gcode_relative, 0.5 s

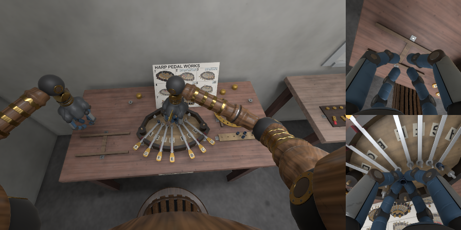R 561 -53 146, -1 -1 -100, 92 40 -1, 12, tips 0 -16 180, 16 0 179, 0 15 179, -16 0 179. L 552 423 197, 0 0 -100, 96 -29 0, 27, tips 0 23 179, 23 0 179, 0 -23 178, -24 0 179. Base. Head -4 58. Camera 105 -3 934, 52 -4 -85, -8 -100 0

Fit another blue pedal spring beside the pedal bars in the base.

T1 G91 G1 X15.9 Y70.2 Z-20.8 A-0.1 B0.4 C-7.3 S0.0
T2 G91 G1 X0.0 Y0.0 Z0.0 A0.0 B0.0 C0.0 S27.5
